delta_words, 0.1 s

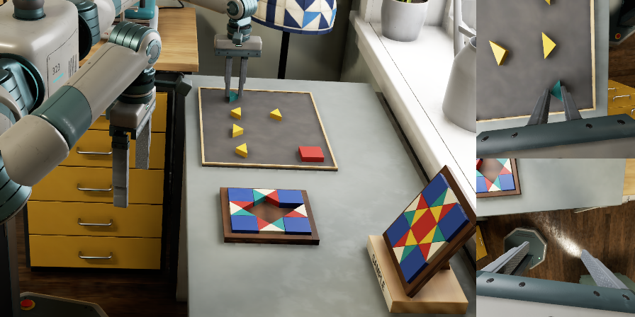R -133 739 1233, 0 100 0, -16 0 -99, 128. L 63 937 2098, 0 100 0, -100 0 -9, 27. Camera 967, 4 48 88, 100 -8 0

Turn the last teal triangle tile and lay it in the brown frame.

R right 0 tipaway 0 L right 2 up 17 near 11 cw 1 close 5
